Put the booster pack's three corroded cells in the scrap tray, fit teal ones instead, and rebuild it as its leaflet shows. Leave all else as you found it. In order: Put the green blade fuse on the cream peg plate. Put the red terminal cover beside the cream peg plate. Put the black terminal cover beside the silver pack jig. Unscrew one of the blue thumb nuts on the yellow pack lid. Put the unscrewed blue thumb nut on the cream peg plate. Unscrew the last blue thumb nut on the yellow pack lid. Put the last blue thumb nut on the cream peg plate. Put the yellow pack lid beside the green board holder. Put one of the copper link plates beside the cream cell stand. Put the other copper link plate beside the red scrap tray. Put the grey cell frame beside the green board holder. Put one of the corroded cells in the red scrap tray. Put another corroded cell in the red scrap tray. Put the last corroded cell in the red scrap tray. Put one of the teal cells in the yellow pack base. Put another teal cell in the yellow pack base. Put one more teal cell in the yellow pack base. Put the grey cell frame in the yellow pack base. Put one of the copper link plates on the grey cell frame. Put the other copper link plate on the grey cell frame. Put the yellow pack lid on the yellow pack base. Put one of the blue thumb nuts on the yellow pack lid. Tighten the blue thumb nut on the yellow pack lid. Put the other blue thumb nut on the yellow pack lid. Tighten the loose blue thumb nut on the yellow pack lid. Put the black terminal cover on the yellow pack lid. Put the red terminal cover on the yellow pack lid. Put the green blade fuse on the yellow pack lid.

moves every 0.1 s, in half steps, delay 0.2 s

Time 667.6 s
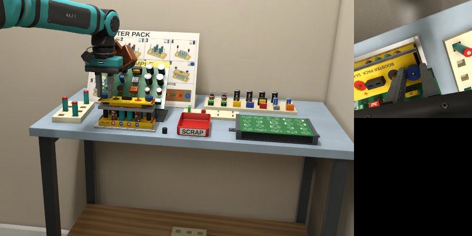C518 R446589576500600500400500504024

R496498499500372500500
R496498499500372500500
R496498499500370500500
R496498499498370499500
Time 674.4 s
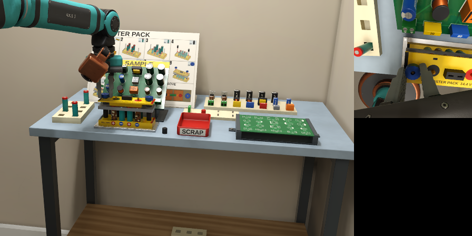C518 R446589576500600500591500540024

R499498497498360499500
R499498497498360499500
R499498497498360499500
R499498497498360499500
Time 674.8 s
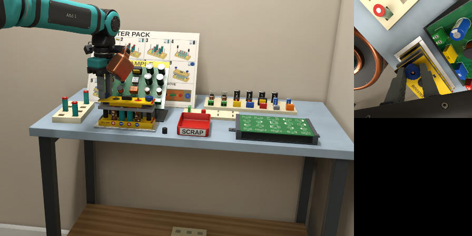C518 R447589576500600500532500595024

R499498497498360499500
R497498497498360499500
R497498497499360497500
R497498497501362498500
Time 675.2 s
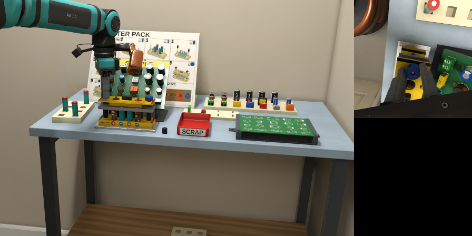C518 R446589577500600500451500587024

R499498497499362497500
R499498497498360499500
R499498497498360499500
R499498497500360500500
